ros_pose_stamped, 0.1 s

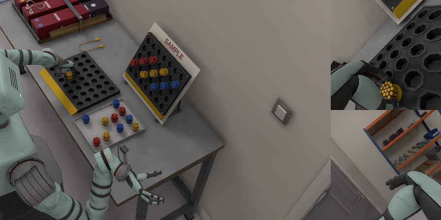R 388 -422 1233, 89 -45 -8, -46 -89 0, 81, tips 13 -10 103, 18 89 104, 3 90 105. L 450 512 836, 3 1 -100, -98 -21 -3, 25, tips 12 -19 104, 20 -56 105, 5 -57 105. Base. Camera -73 -952 2491, 40 49 -78, 85 -52 11
right_pose: {position: {x: 0.3881, y: -0.4222, z: 1.2333}, orientation: {x: 0.715, y: -0.172, z: 0.658, w: 0.159}}
right_gripper: {position: 0.0806}
right_thumb: {thumb_x: 0.0126, thumb_y: -0.0103, thumb_z: 0.1033}
right_index: {index_x: 0.0178, index_y: 0.0890, index_z: 0.1043}
right_middle: {middle_x: 0.0034, middle_y: 0.0896, middle_z: 0.1053}
left_pose: {position: {x: 0.4504, y: 0.5125, z: 0.8360}, orientation: {x: -0.778, y: 0.629, z: -0.006, w: 0.012}}
left_gripper: {position: 0.0246}
left_thumb: {thumb_x: 0.0116, thumb_y: -0.0194, thumb_z: 0.1042}
left_index: {index_x: 0.0203, index_y: -0.0562, index_z: 0.1054}
left_middle: {middle_x: 0.0053, middle_y: -0.0569, middle_z: 0.1047}
base: {forward: 0.0000, left: 0.0000, turn_left: 0.000}

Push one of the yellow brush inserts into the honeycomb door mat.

right_pose: {position: {x: 0.3868, y: -0.4222, z: 1.2340}, orientation: {x: 0.715, y: -0.172, z: 0.658, w: 0.159}}
left_pose: {position: {x: 0.4496, y: 0.5127, z: 0.8366}, orientation: {x: -0.778, y: 0.628, z: -0.007, w: 0.013}}
left_gripper: {position: 0.0269}
left_thumb: {thumb_x: 0.0116, thumb_y: -0.0184, thumb_z: 0.1042}
left_index: {index_x: 0.0202, index_y: -0.0576, index_z: 0.1054}
left_middle: {middle_x: 0.0053, middle_y: -0.0589, middle_z: 0.1047}
base: {forward: 0.0000, left: -0.0001, turn_left: 0.000}
